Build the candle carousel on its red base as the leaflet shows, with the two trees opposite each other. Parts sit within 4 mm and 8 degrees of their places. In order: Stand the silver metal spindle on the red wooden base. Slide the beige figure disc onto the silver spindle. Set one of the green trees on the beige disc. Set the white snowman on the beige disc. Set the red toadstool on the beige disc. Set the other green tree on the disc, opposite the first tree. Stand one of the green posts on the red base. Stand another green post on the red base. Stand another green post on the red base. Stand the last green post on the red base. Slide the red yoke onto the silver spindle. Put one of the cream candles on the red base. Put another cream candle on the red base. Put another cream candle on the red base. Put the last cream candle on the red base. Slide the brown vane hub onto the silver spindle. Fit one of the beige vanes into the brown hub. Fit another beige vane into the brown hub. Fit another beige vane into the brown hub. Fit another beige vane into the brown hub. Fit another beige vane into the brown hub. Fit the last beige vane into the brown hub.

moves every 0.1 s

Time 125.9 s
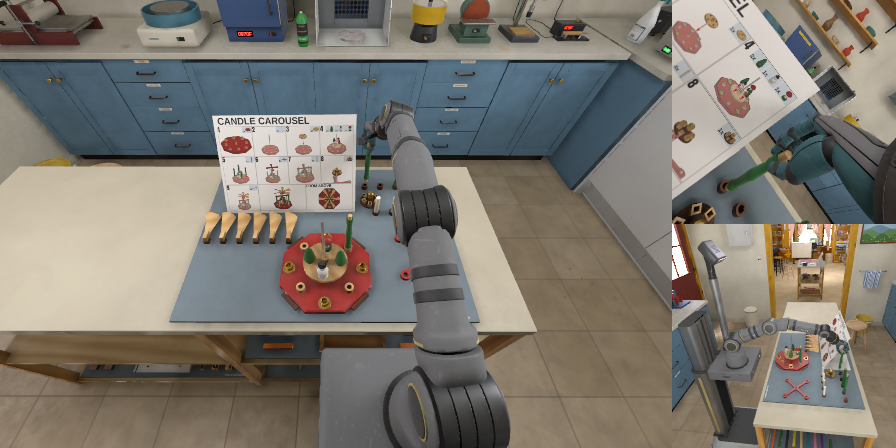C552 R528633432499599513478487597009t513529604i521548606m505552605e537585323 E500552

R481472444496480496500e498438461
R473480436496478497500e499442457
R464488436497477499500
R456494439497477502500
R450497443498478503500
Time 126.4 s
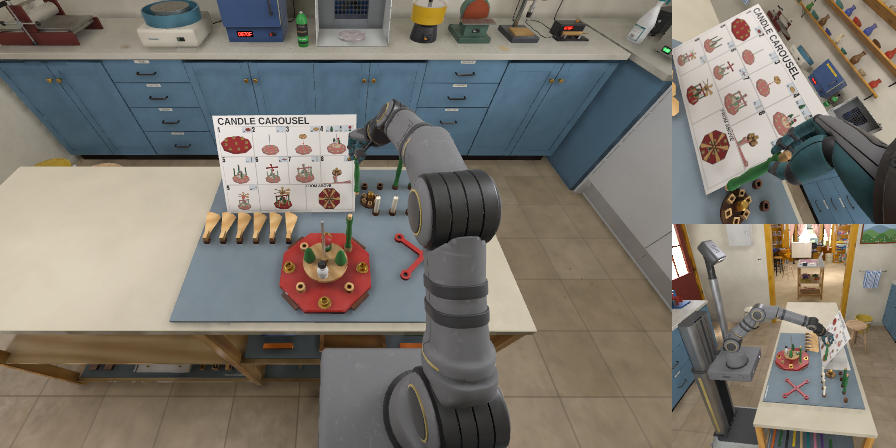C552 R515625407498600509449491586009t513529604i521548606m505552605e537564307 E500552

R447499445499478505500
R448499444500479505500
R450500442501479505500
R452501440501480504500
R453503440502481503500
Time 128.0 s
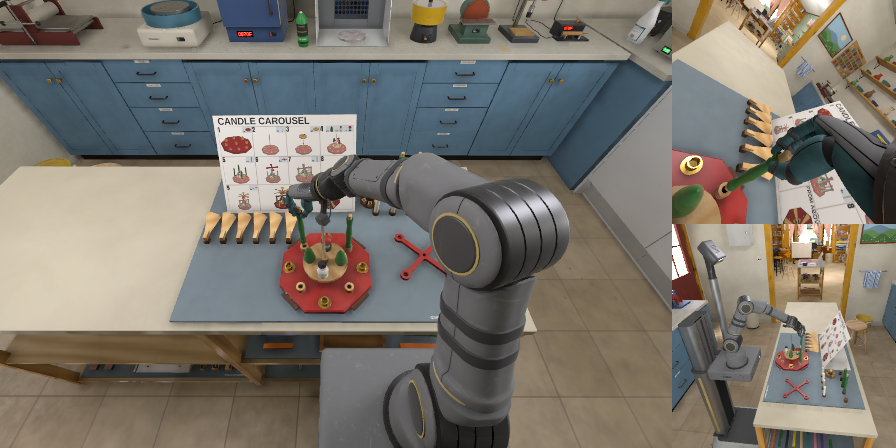C552 R480633366487599508415485550008t513529604i521548606m505552605e538552290 E500552

R502510498
R502512499501500501500
R501513500
R500513500
R501510500500500500500
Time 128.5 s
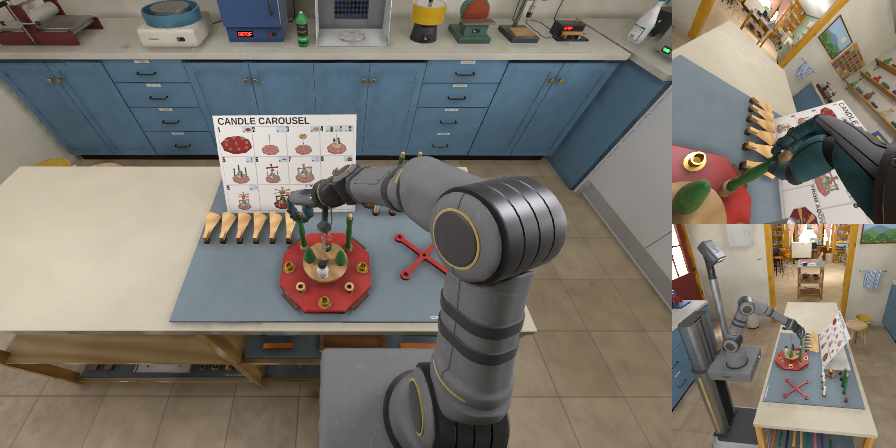C552 R480638366487599509414484549008t513529604i521548606m505552605e539553292 E500552

Rt500509497i498494497m501494497
hold
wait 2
Rt500508498i499496499m500496499
Rt500503500i500499500m500499500
Rt500499500i500501500m500501500
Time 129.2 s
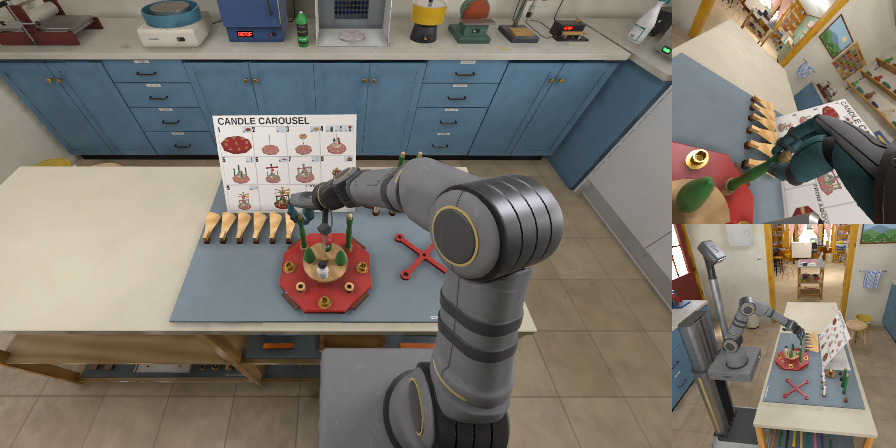C552 R480639365487599509414484549009t512528604i520548605m506552605e539553293 E500552

Rt500499500i500501500
Rt500498500i500502500m500501500
Rt500498500i500503500m500502500
Rt500495500i500507500m500505500
Rt501495500i500507500m500505500
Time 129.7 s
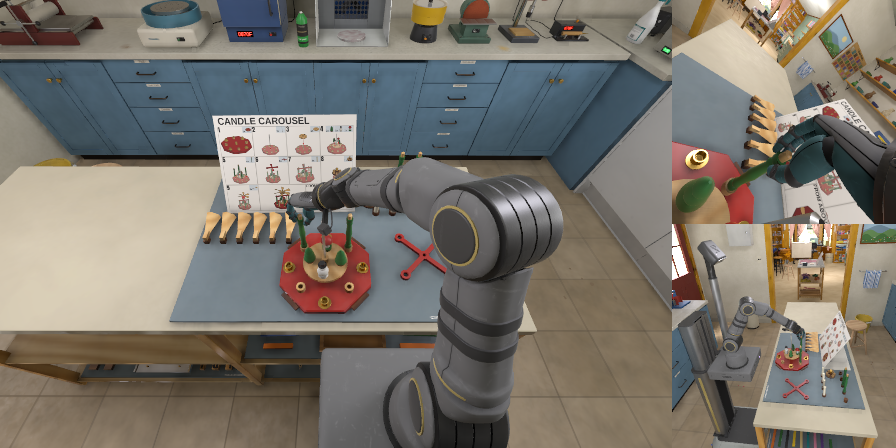C552 R480639365487599509414484549019t512523605i520554605m506556605e539553293 E500552

Rt501497500m500503500
hold
hold
hold
R500488501
R500476501t500499500
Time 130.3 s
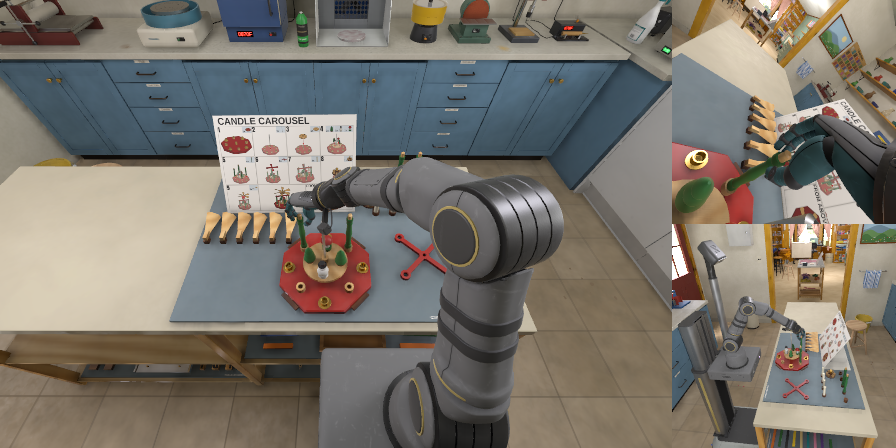C552 R480638366487599509414484549024t513521605i520557605m506558605e539553293 E500552

R500465502500501500500
R503462504500503500500i500501500
R512464513500507500500
R524469523500511500500t500499500m500501500
R536476535499515501500
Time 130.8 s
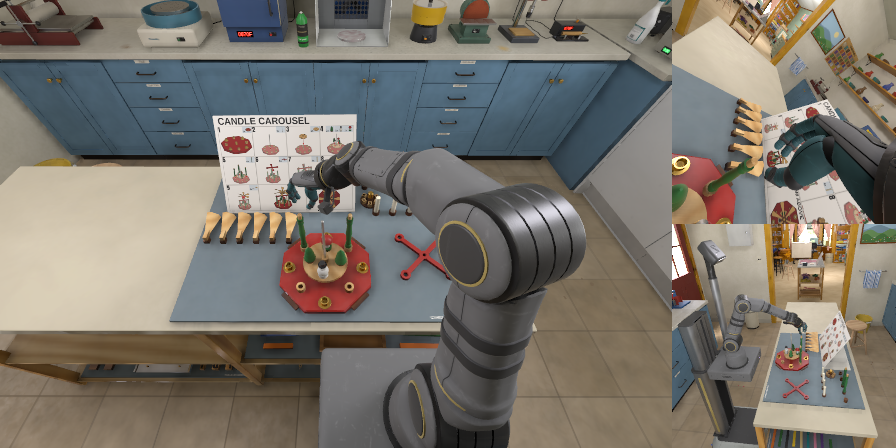C552 R484625370488599510418484556025t512520604i521558605m506558605e538551287 E500552

R546484544499517501500i499501500
R552492549499519500500
R554498551499519500500t500499500
R554501551498520499500
R554504551498520499500m500501500
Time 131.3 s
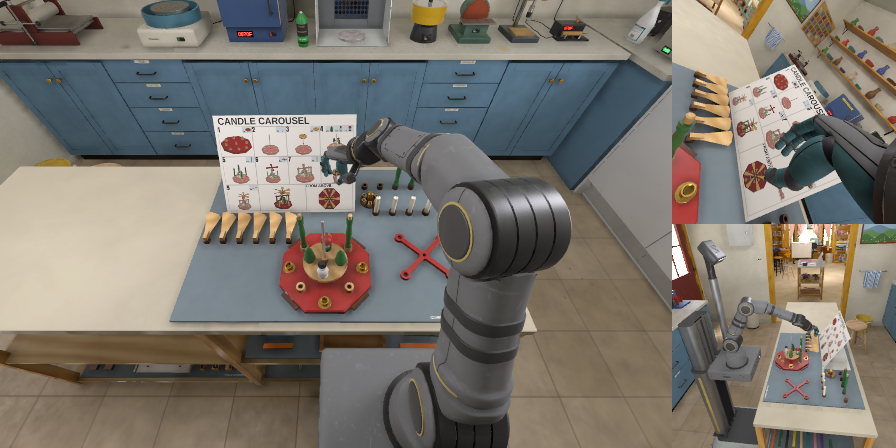C552 R503622389490599510435485574027t512519604i520559605m506559605e540553293 E500552

R554505551498521499500
R554505551498521499500i500501500
R554503551499521499500
R555502551500521499500
R555502550500521499500
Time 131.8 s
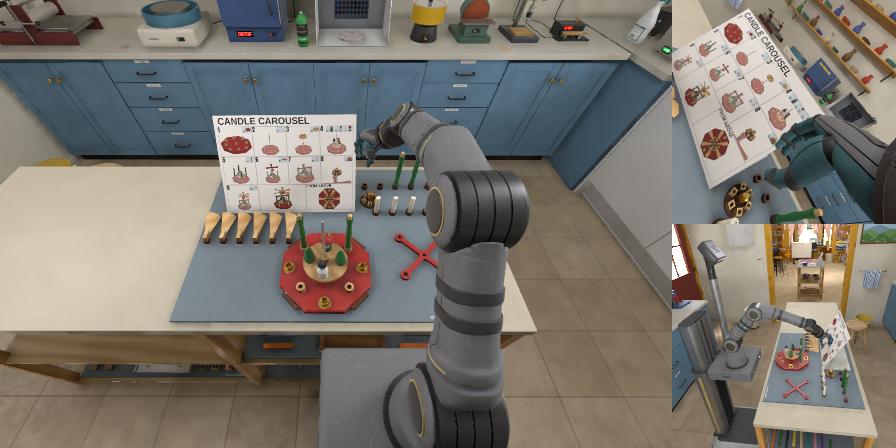C552 R524624408494599510458488590028t512519604i520560605m506560605e541560304 E500552

R556502550501521500500
R556505549501521500500
R556508548502521500500
R555514545502521499500
R552519542502520499500
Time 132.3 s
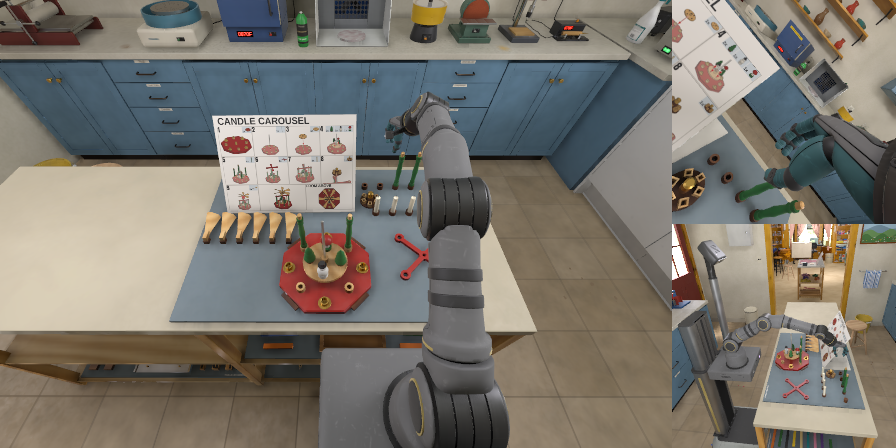C552 R544626425497599512482488598028t512519604i520560605m506560605e543575317 E500552

R541524533502518499500
R528526523502514500500
R515520512502509500500
hold
R503504502
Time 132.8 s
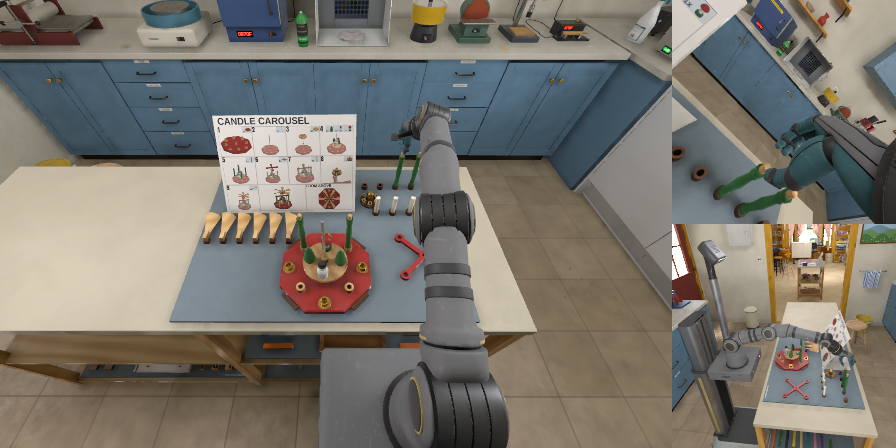C552 R555634434499599514499486599028t512519604i520560605m506560605e546589324 E500552

hold
hold
hold
R501509499500501500500
R501519499t500503500i500497500m500497500
R501526499t500505500i500495500m500495500
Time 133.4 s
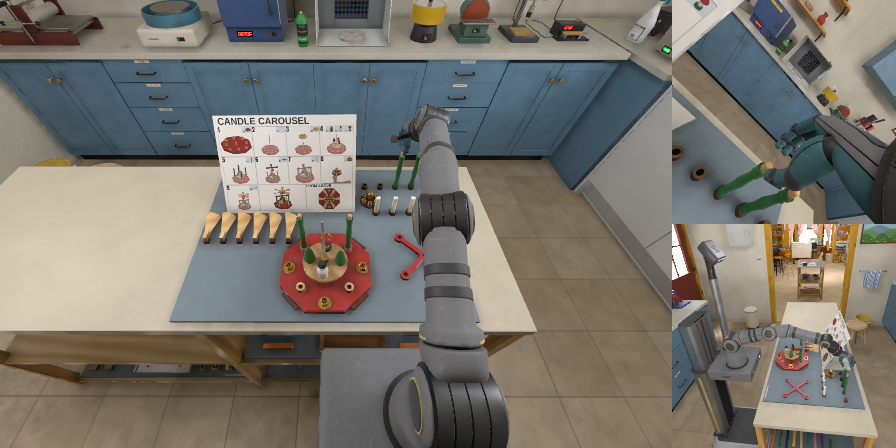C552 R555637434500599514500486599027t512520604i520560605m506560605e546590325 E500552

R501526499m500495500
R501519499t500505500i500495500m500495500
Rt500504500i500495500m500495500
Rt500504500i500495500m500495500
Rt500504500i500495500m500494500
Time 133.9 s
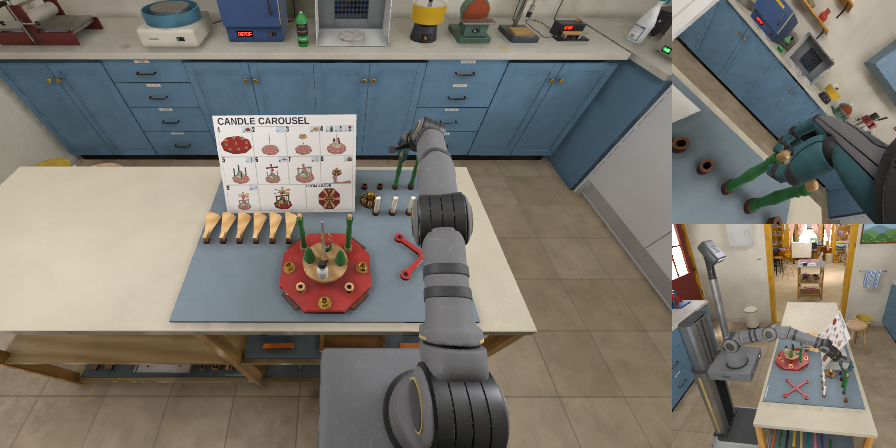C552 R555643434500599514501486599014t512526605i520552606m506552606e545591325 E500552

Rt500499500i500494500m500499500
Rt501504499i500498499m499498499
R501499500t501509497i500498498m499497498
R501490500t501512497m499496498
R500478499t501509497m500497498
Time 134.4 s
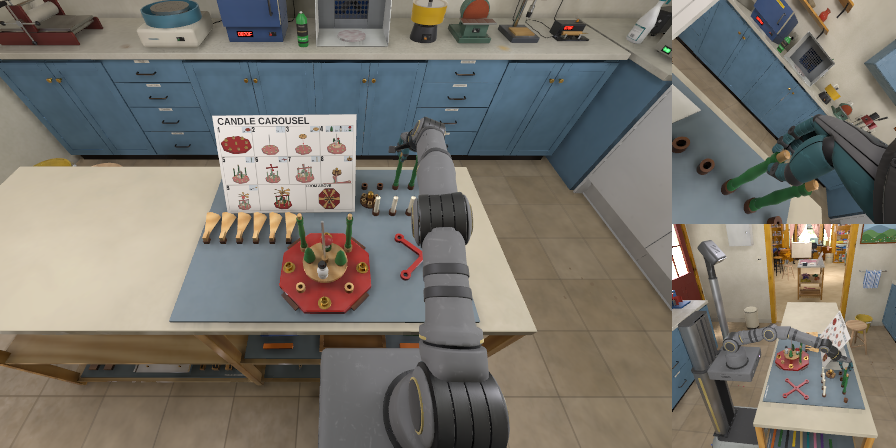C552 R555643434500599514501486599011t513527604i520551605m505551605e546591325 E500552

R499463496500501500500i499496499m500496498
R497453491499502500500t500507498i499495499
R493445480499504500500e484460482
R488443468498505501500e477447471
R483444455498506501500
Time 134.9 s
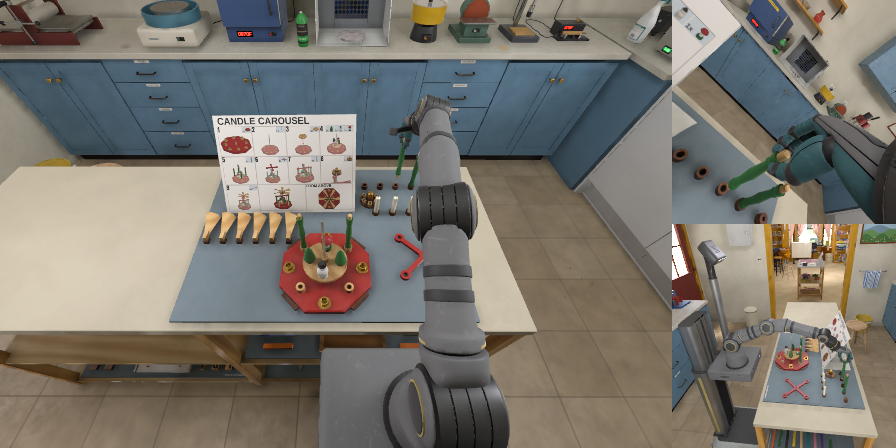C552 R554629431500599513503487599010t513527604i520551605m505551605e542580320 E500552

R480448446497507502500t501509497i499495498m500495498
R477455440497507502500t501510497
R475460437496507502500
R472465436496506501500
R470469435496506501500
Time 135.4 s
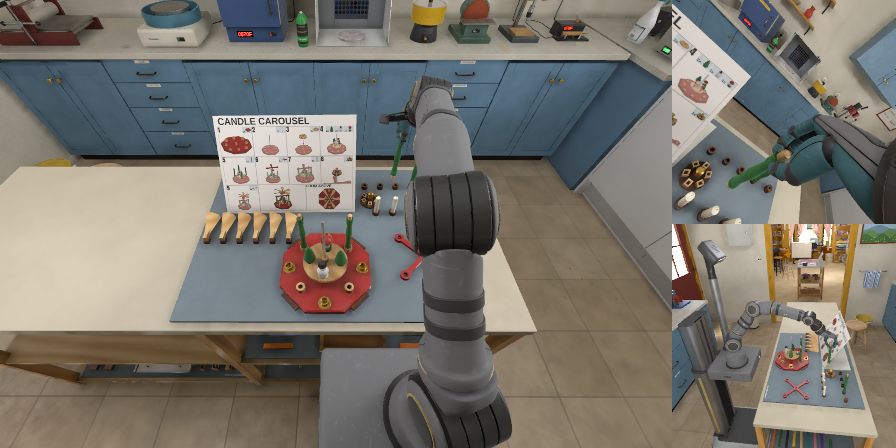C552 R545609408499599511513490599010t513528604i520550605m505550605e533558299 E500552

R467475434496506501500
R465481434495506501500
R463487434494506501500
R461492435493506501500
R459495436493507501500
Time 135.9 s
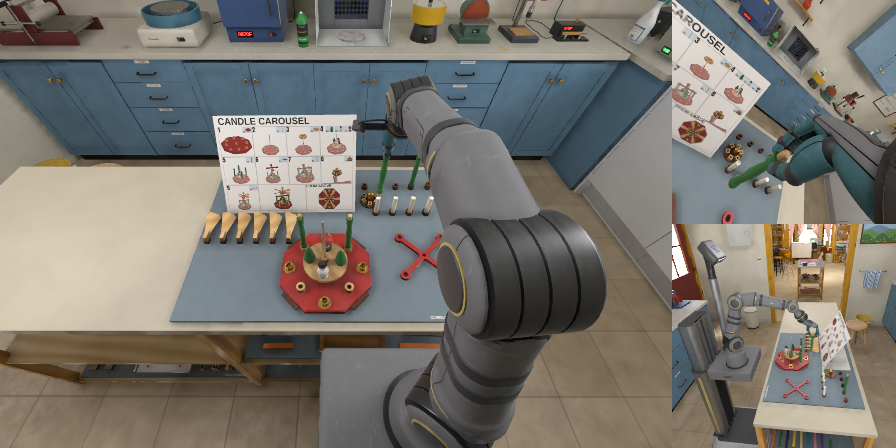C552 R531601382498600505521495598010t513528604i520550605m505550605e536547276 E500552

R457496437493507500500
R456497438494508499500
R454500439495508499500
R451506442497509498500
R448512446499509498500
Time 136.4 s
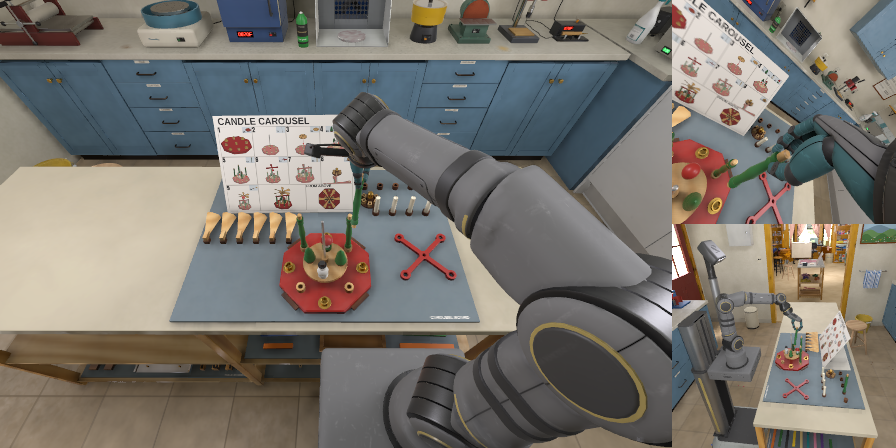C552 R515601360498600499529502596010t513528604i520550605m505550605e547546265 E500552

R445519451502510497500
R444526456504510497500
R444534461506510497500
R446542465507509497500
R452551471508508496500
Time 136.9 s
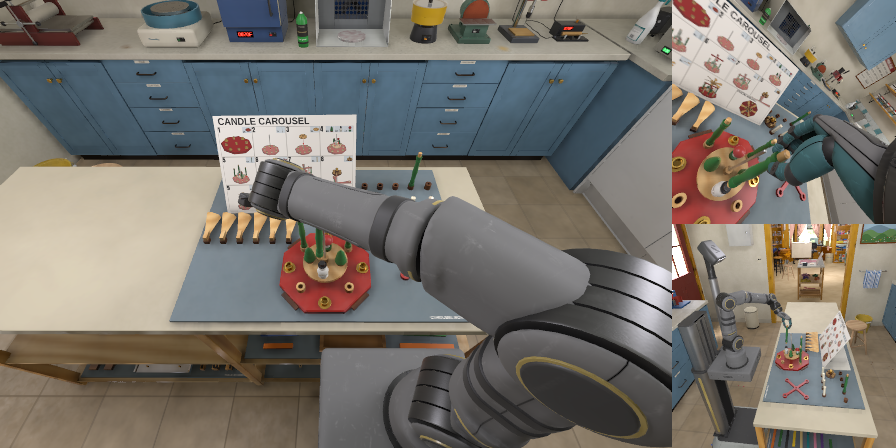C552 R494610342502600503542497591010t513528604i520550605m505550605e541546266 E500552

R458557476508508496500
R470557484507507497500
R481551490506505498500
R492535495
R498519498
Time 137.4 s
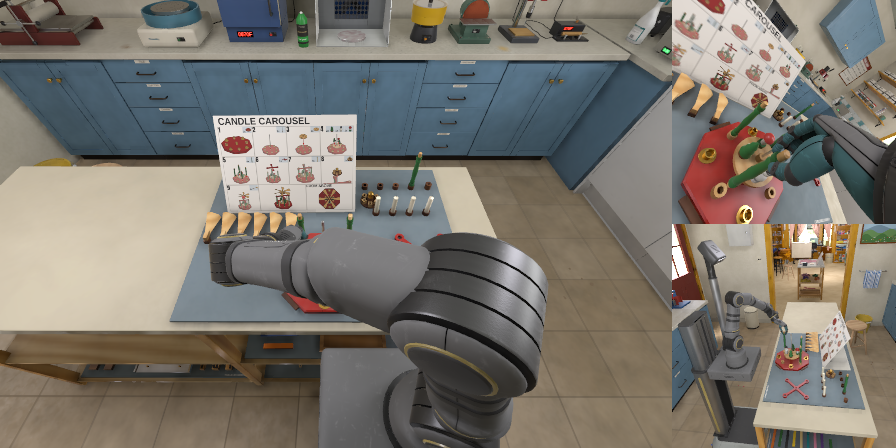C552 R480632334508599512550485585010t513528604i520550605m505550605e524549271 E500552

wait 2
Rt500510497i498494498
hold
R501500501
R500503501498500501500
R500506502497500502500
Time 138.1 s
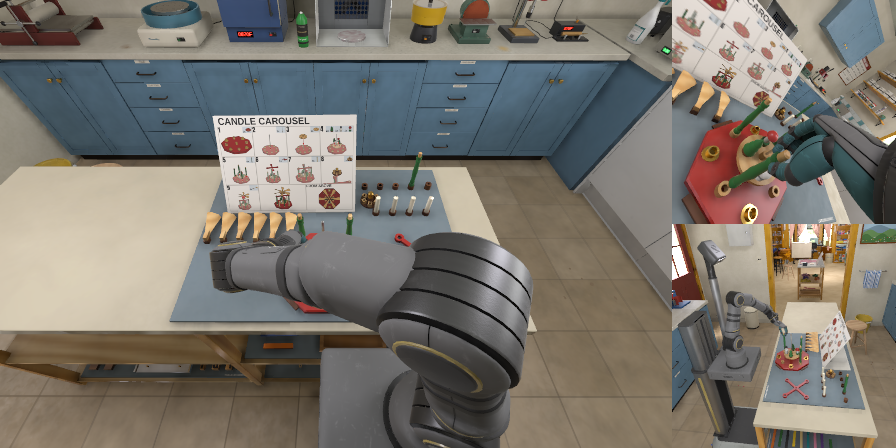C552 R479633334507599513550485585010t512528604i520550605m505550605e523549272 E500552

R500509502497500502500
R501511502
R501513501
R501514501
R501510501
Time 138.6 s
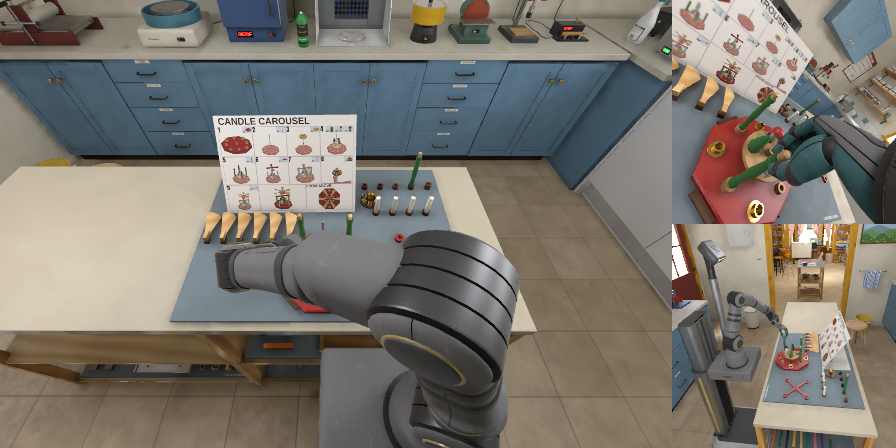C552 R479638334506599510550488586010t512528604i520550605m505550605e521550273 E500552

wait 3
Rt501508498i499496499m500496499
Rt500503500i500499500m500499500
Rt500499500i500501500m500501500
Rt500499500i500501500m500501500
Rt500498500i500502500m500502500
Rt500498500i500502500m500503500
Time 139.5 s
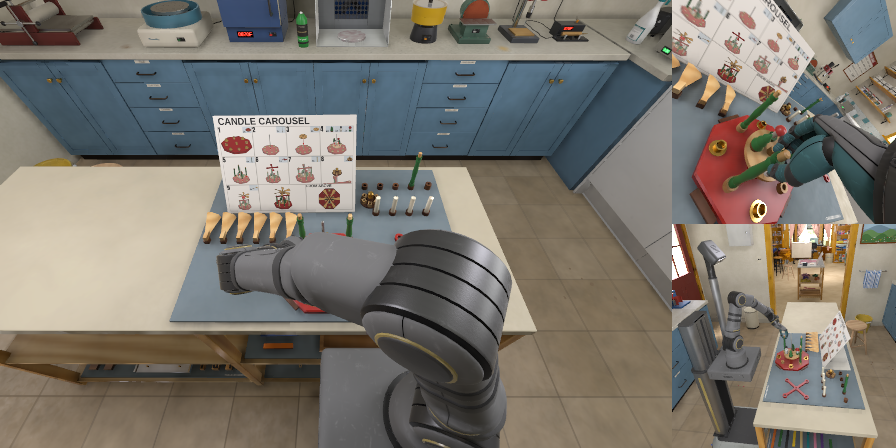C552 R479639335506599510550488586014t512525604i520553605m505552605e521550273 E500552

R501500500t500496500i500504500m500505500
hold
Ri500503500m500503500
Rt501498500i500502500
Rm500501500
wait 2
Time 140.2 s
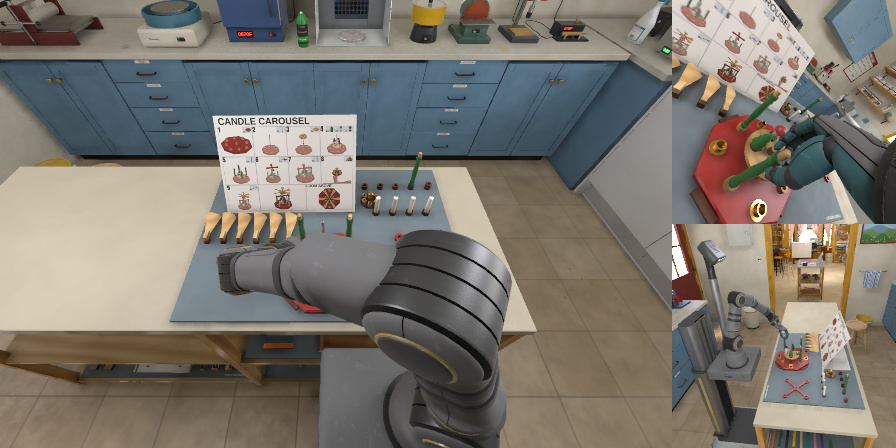C552 R479640334506599510550488586023t513521604i520557605m505557605e521550273 E500552

R501487501
R502474502i500501500
R502462504499500500500
R504458508499499500500t500499500i500501500m500501500
R510461522498497499500
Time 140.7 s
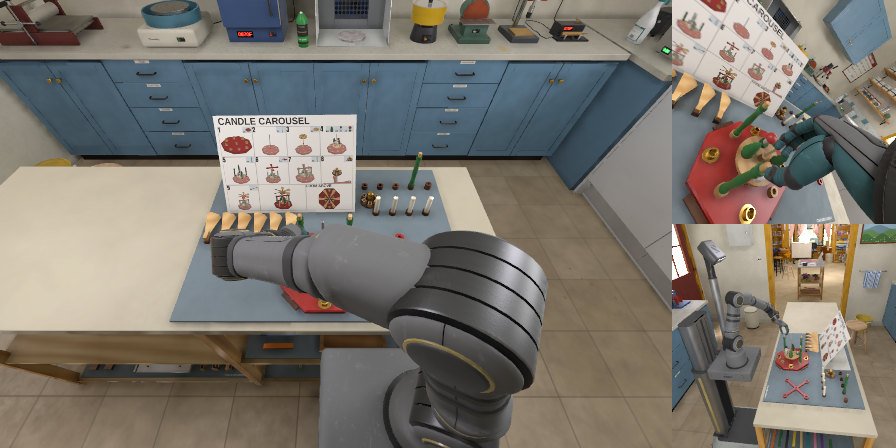C552 R480629336505599509550489586024t513521604i520558605m505558605e525549271 E500552

R517467538498494499500i500501500
R525477554498493499500m500501500
R532486563498492499500t500499500
R538494567499493499500
R544499567499494499500
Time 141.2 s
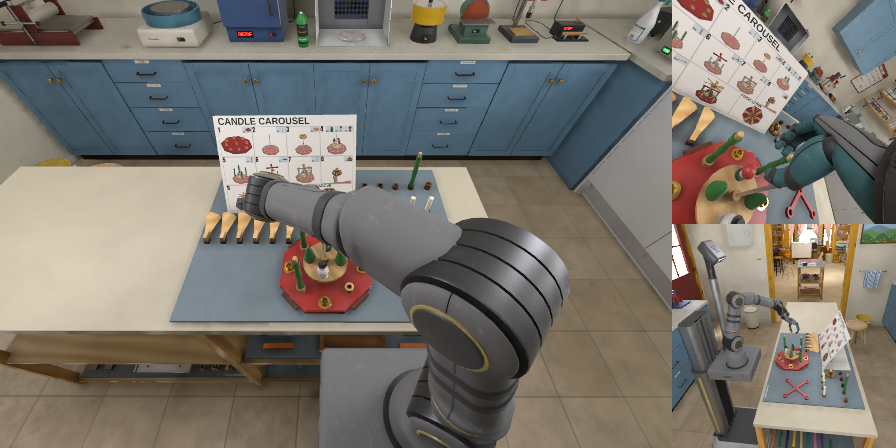C552 R490621356506600507542491591026t513520604i520559605m505559605e528548274 E500552

R549503564499495500500e495506517
R552504561499496500500i500501500
R556505558499496500500
R558506556t500499500m500501500
R560506556
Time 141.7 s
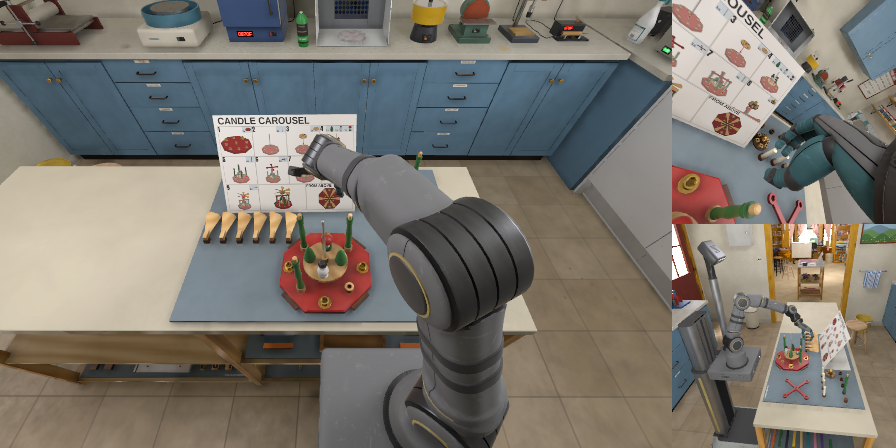C552 R510623379507600505537493593027t512519604i520560605m505559606e527551282 E500552

R560505555
R559504556501499501500
R558503557501498500500
R557502557
R557502557501497500500
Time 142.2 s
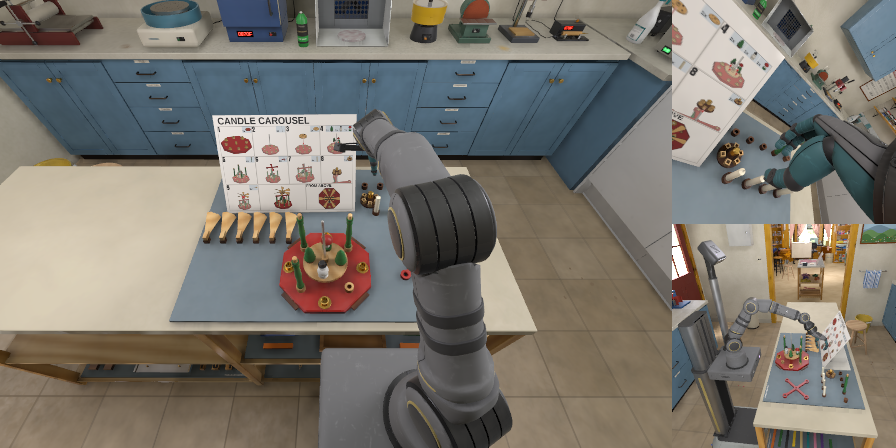C552 R530624399507600505535493593028t512519604i520560605m505560606e528557296 E500552

R558502556502496501500
R559503555503495501500
R560505554503494501500
R560508552504493501500
R560514549504491502500
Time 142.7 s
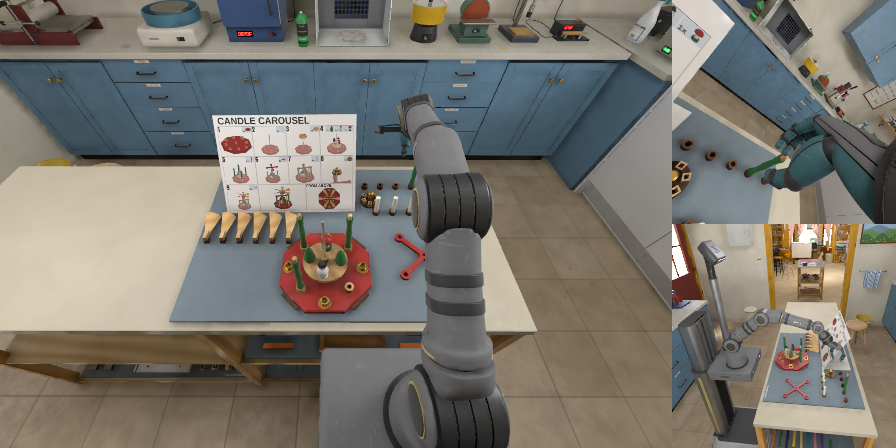C552 R552625420506600507529491595028t512519604i520560605m505560606e540570313 E500552

R558519545505491502500
R548524535505491503500
R535527524504493502500
R521521513503495502500
R510513506
